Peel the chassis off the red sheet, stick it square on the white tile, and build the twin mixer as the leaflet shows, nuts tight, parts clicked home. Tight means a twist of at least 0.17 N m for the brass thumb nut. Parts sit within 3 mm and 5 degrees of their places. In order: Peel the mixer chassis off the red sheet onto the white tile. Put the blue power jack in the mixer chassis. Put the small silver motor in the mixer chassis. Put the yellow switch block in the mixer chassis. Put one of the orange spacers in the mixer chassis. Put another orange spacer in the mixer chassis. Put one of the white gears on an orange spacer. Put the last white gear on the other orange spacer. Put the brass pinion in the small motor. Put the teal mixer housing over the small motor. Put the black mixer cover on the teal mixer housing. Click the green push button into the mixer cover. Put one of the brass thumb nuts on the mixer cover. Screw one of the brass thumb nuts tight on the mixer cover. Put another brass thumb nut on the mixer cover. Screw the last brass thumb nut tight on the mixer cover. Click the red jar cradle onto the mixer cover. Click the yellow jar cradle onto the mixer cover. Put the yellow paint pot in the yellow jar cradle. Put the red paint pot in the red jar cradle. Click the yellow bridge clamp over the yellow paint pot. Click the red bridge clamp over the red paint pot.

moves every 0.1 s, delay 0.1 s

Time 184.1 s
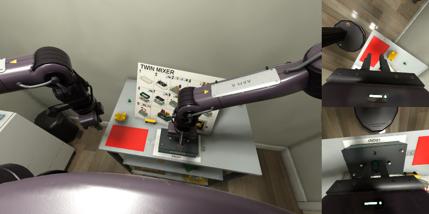C556 R521654308501600501401500516022e580540297 L438626314500600500469500595024e378541277 E509556

R501503499
hold
hold
R501501499500500499512
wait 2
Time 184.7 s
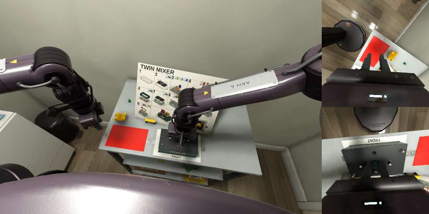C556 R521655308500600501401500516022e580541297 L438626314500600500469500595024e378541277 E509556

hold
hold
hold
hold
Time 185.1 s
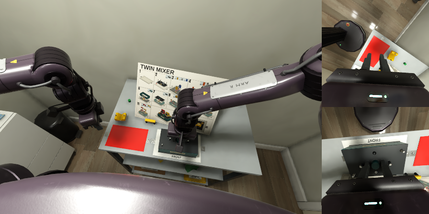C556 R521656308501600501401500516034e579542297 L438626314500600500469500595024e378541277 E509556

hold
R501486498 L503505509500504500506
R504473497 L506512521500508500500
R519470495e520477489 L508518532500510500500
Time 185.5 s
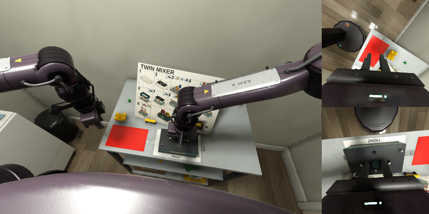C555 R522651308501600501401501516034e580540297 L439628317500600500473500596024e379541279 E509556

R534473491e532476482 L509521538500512500500
R544478487e542480475 L510522540501514500500
R549482485e543486470 L511523541501515500500
R550484485e544488465 L510523541501515500500
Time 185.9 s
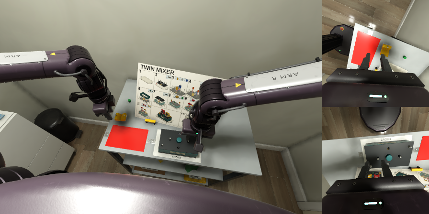C556 R537641304500600501401500516034e593531288 L443638334500600499492501600030e388539292 E509556

R549485485499500500500e545496460 L509523542501514500500
R548485485e548511454 L509523542501514500500
R549485486e545516449 L509523542501514500500
R551486486e536510446 L510523542501514500500
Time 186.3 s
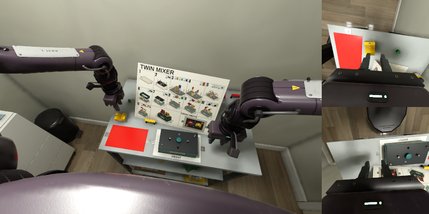C556 R558634298500600501401500516034e614530270 L447649353500600500514500599030e401541305 E509556

R549486486 L509523541501514500500e539522522
R544486486 L508520537501513500500
R538488488 L506518532501511500500
R529491491 L504513524501508500500e529521509
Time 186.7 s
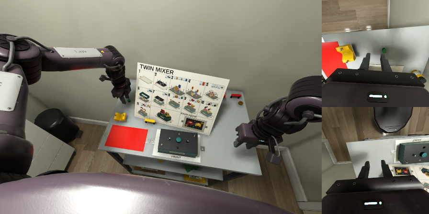C556 R578628292500600501401500515034e627535245 L451659371500600500534500594030e417548314 E509556

R519494494 L503509515500506500500e522518504
R509496497 L500504507
hold
R499499499500500500500
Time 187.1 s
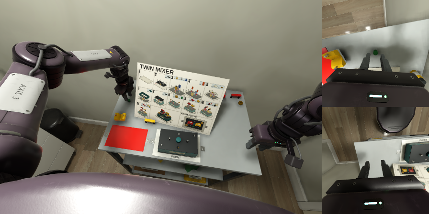C556 R585626290500600501401500516034e629539234 L452662377500600500541501591030e426555317 E509556

L499499498
hold
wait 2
R499499499
R498499499
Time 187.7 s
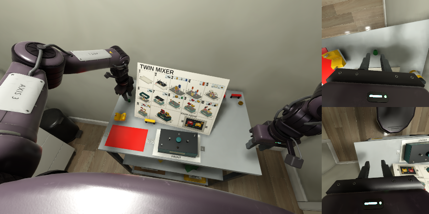C556 R585626290500600501401500516034e629539234 L452662377500600500541500591030e426555317 E509556

hold
hold
hold
L499509498
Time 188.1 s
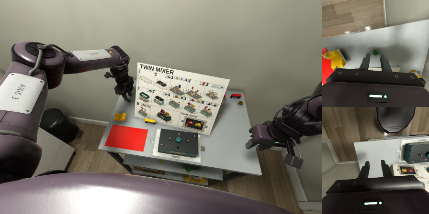C556 R585626290500600501401500516034e629539234 L452662377500600500541500591030e426555317 E509556

L498518498
L499518498
L499512499
L500506498
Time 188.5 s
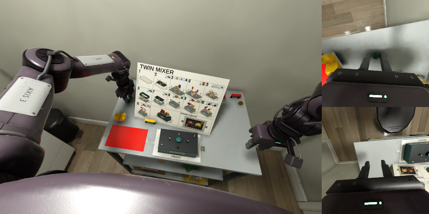C556 R585626290500600501401500516034e629539234 L452669377500600500541500591030e428559317 E509556

hold
hold
L499499499500500499470
hold
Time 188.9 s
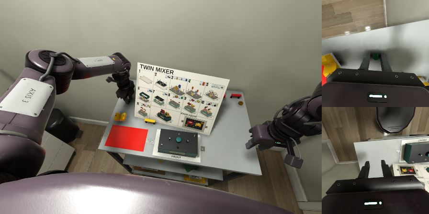C556 R585626290500600501401500516034e629539234 L452670377500600500541500591030e428560317 E509556

hold
hold
L499499498
hold
hold
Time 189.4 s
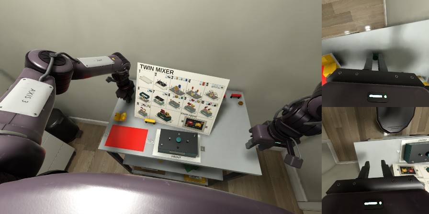C556 R585626290500600501401500516034e629539234 L452670377500600500541500591014e428560317 E509556

hold
L499487498
L499474494501501500500
R499499499 L497467482500505500500
L496467468500509500500
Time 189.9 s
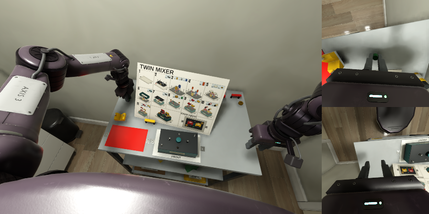C556 R585626290500600500401500516034e629539234 L452664376500600501541499591014e424556316 E509556

L497472458500513500500
L499480452499515500500e470481485
L503488450499516500500e476486486
L507494450499517500500e481491488
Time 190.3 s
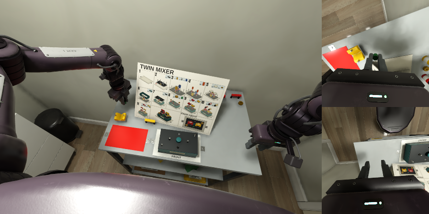C556 R585626290500600501401500516034e630539234 L451653360500600501557499582014e408545310 E509556

L512497451499518500500e487495491
L516497453499518500500e491500494
L520496456500517500500e495505497
L523496458500517500500e503506502
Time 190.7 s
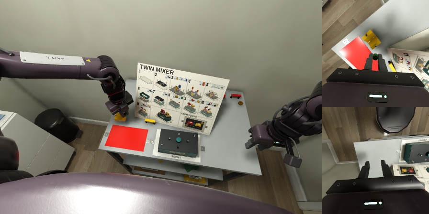C556 R585626290500600500401500516034e629539235 L456651339500600500577500564014e401543306 E509556

L528497461500518500500e512503508
L533496464499518500500e519501513
L537496467499517500500e527499517
L540496469500517500500e534499519
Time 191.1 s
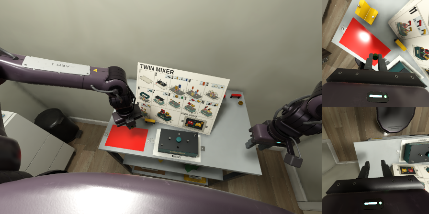C555 R585626290500600501401500516034e630539235 L468649322500600500591500541014e405544308 E509556

L543496472500517500500e539501519
Re499498503 L545496475500516500500e545501519
L546496479500515500500e548500516
L547496482500515499500e551501511
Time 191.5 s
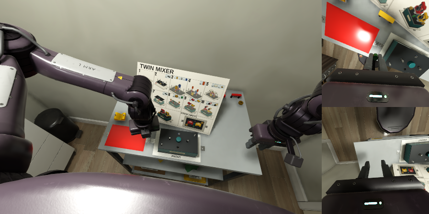C556 R585626290500600500401500516034e629539235 L486647309499600500599501516014e422544316 E509556

Re500501501 L547498484499514499500
L547497487500513500500
L543500489500512500500
L535505491500510499500
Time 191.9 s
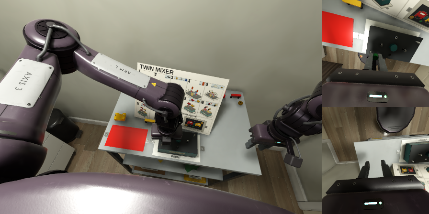C556 R585626291500600501401500516034e629538235 L508646302500600500600500494014e444544320 E509556

L522509495500505499500
L508512498500502499500
L501509499
hold
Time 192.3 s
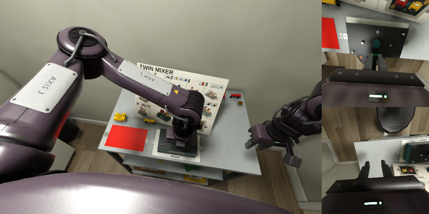C555 R585626291500600501401500516034e628538235 L518650300500600499599500484014e455548319 E509556

hold
L499499499
hold
L499501500
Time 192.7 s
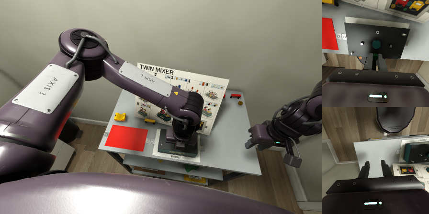C556 R585626290500600501401500516034e629538235 L519651300500600499599500484014e456548319 E509556

L498504500
L498506499
L499506499
L499506499
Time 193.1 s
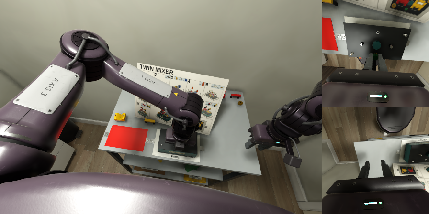C556 R585626290500600501401500516034e629538235 L519653300500600499599500484014e456549319 E509556

L499505499
hold
L499502499
hold
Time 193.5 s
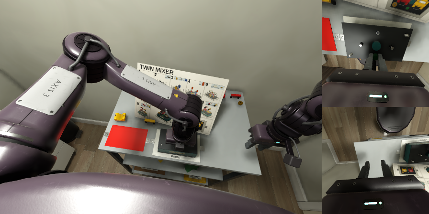C555 R585626291500600501401500516034e629538235 L519654300500600500599500484014e456550319 E509556

hold
L499504499
L499505499
L499507499
L499509499
L499509499
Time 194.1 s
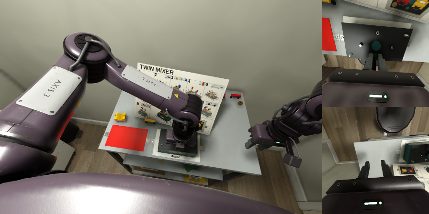C555 R585626291500600501401500516034e629538236 L519655300500600500599500484014e457551319 E509556

L499509499500500500500
hold
hold
L499505499
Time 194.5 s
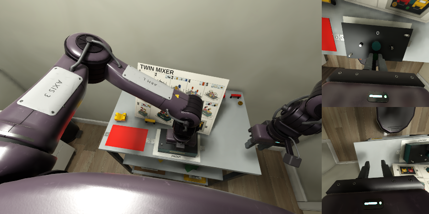C555 R585626291500600501401500516034e629538236 L519655301500600500599500484014e457551320 E509556

L498501499500500500510
hold
hold
hold
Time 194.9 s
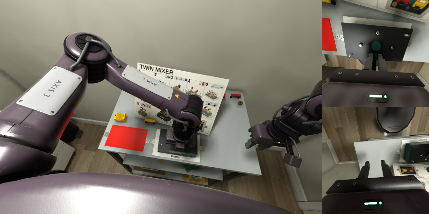C556 R585626291500600500401500516034e629538235 L519655300500600500599500484014e457551319 E509556

hold
L499499499
hold
L499499499
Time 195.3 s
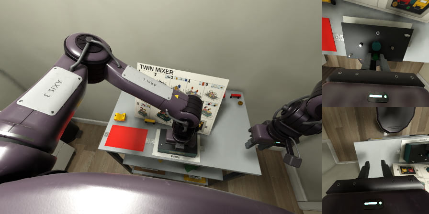C556 R585626290500600501401500516034e629538235 L519655300500600500599500484024e457551319 E509556

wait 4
L498500500
hold
hold
hold
L498486499
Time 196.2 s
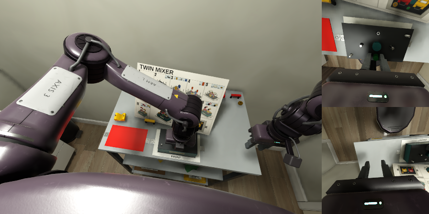C556 R585626290500600501401500516034e629538235 L519655300500600500599500484024e456551319 E509556

L494472500
L478471503
L460477505
L450482507e449483499
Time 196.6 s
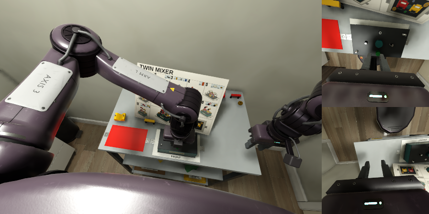C555 R585626290500600501401500516034e628538235 L514646301500600500599500484024e450545320 E509556

L446486509e447484494
L447488508e447487489
L448488507e445490484
L448487508e444491479
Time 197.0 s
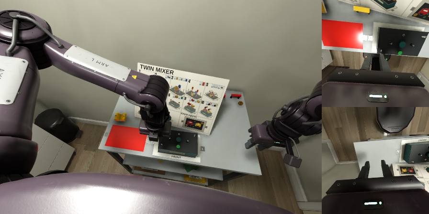C556 R585626290500600500401500516034e629538235 L492639305500600500599500484024e427538317 E509556

L447487508e446492474
L447488508e446495468
L446488509e450499463
L446488508e452502458
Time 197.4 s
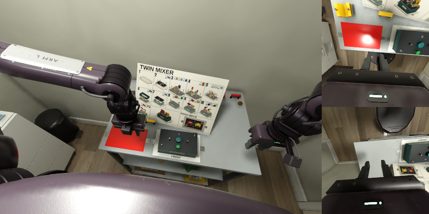C555 R585626290500600501401500516034e629539235 L469634309500600500599500484024e402535305 E509556

L448488507e457506456
L452489507e465509458
L458490506
L468492505
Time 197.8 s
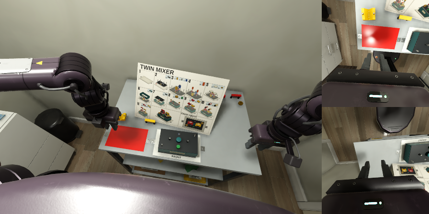C555 R585626291500600501401500516034e630539235 L447629313500600500599500484024e383538286 E509556

L479494503
L490497501
hold
L500499500
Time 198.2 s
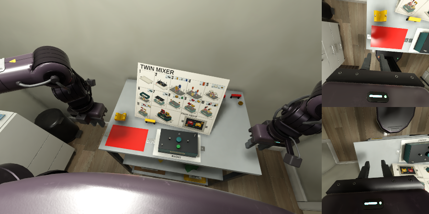C555 R585626291500600501401500516034e630538235 L437626315500600500599500484024e377541277 E509556

hold
hold
hold
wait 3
B500501504
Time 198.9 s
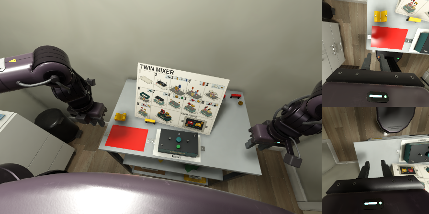C555 R585626291500600501401500516034e630538235 L437626315500600500599500484024e377541277 E509556

B500503515
L500500499 B501505532
B501508547
B501510558
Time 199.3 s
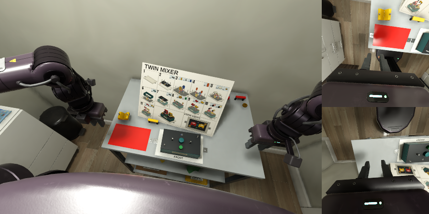C555 R585626291500600501401500516034e629539235 L437626315499600500599501484024e376541278 E509556

L497500499 B501511564
B501511566
B501511563
B501510557
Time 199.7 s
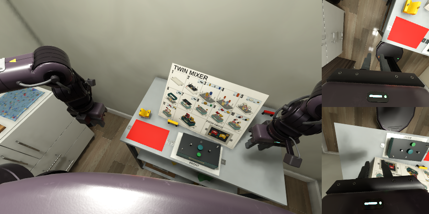C556 R585626290500600500401500516034e630538235 L437626315500600500599500484024e377541277 E509556

B501508545
B500505530
B500502514
B501501509
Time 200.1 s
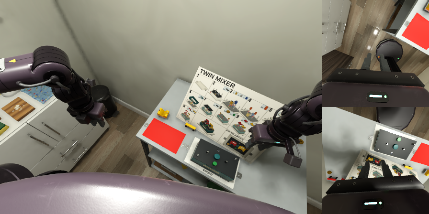C556 R586626290500600500401500516034e630538235 L438626315500600500599500484024e378541277 E509556

B502503519
B503505536
B504508551
B505510561
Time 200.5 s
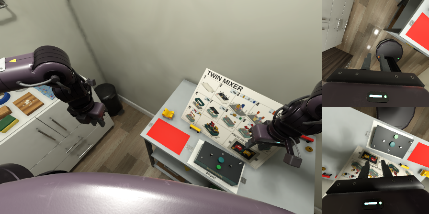C555 R585626291500600501401500516034e628539236 L437626315499600500599501484024e376541278 E509556

B506511567
B505510567
B505510562
B504508553
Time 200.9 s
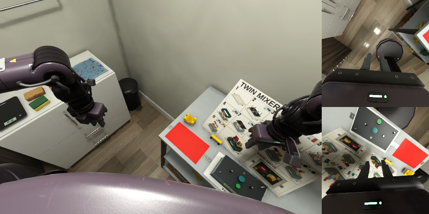C556 R585626290500600500401500516034e630538234 L437626315500600499599500484024e378541276 E509556

B503506541
B502504525
B501501510
hold
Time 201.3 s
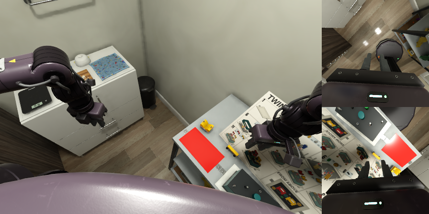C556 R585626290500600500401500516034e630538235 L437626315500600500599500484024e378541277 E509556

hold
hold
hold
hold
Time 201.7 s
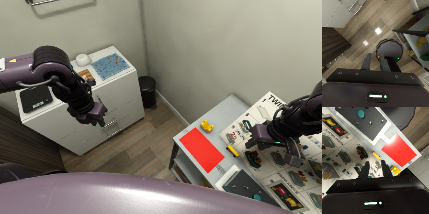C555 R585626291500600501401500516034e629539235 L437626315500600500599500484024e377541277 E509556

E498500
E483500
E456500
E424500
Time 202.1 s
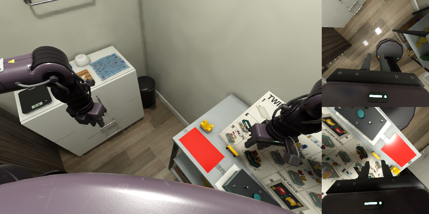C555 R584626292500600500401500514034e630538237 L436626314500600500599500486024e377541275 E508556

E393499
E370499
E355499
E352499
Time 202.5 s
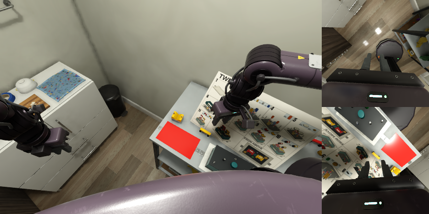C555 R553626321500600501404500473034e616539289 L408626282500600500596500526024e369541222 E485555

E360498
E378498
E405499
E440500
